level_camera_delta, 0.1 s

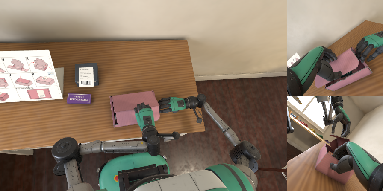R 221 1032 262, -72 68 -11, -67 -73 -14, 21, tips 15 29 124, 21 65 126, 4 65 125, -12 65 121, -28 67 109. L 126 927 218, -4 96 28, 17 28 -94, 44, tips 15 -15 124, 21 -72 125, 4 -75 125, -12 -78 122, -28 -80 109. Base. Camera 1105, 12 94 32, 99 -13 0

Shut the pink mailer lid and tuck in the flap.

R501520499499500496485t500500500i500482495m500489497r500500500l500500500 L500526499512499503506t500499500i500491501m500494501r500500500l500500500 B500500500
